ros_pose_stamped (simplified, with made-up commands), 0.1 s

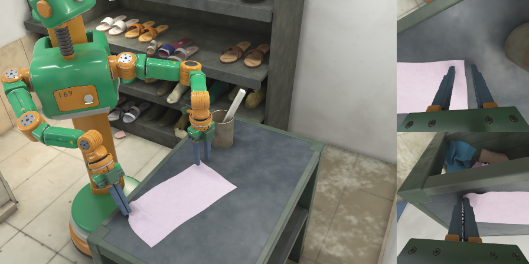R 500 99 15, 43 26 -87, -46 89 4, 2. L 357 367 23, 2 -1 -100, -46 89 -2, 32. Camera 1278 155 877, -77 17 -62, 25 97 -4
right_pose: {position: {x: 0.5005, y: 0.0986, z: 0.0155}, orientation: {x: -0.223, y: 0.940, z: 0.078, w: 0.248}}
right_gripper: {position: 0.0016}
left_pose: {position: {x: 0.3571, y: 0.3667, z: 0.0234}, orientation: {x: -0.239, y: 0.971, z: -0.008, w: 0.008}}
left_gripper: {position: 0.0320}

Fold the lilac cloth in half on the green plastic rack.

right_pose: {position: {x: 0.5004, y: 0.0988, z: 0.0130}, orientation: {x: -0.222, y: 0.940, z: 0.078, w: 0.245}}
right_gripper: {position: 0.0004}
left_pose: {position: {x: 0.3573, y: 0.3667, z: 0.0140}, orientation: {x: -0.239, y: 0.971, z: -0.009, w: 0.009}}
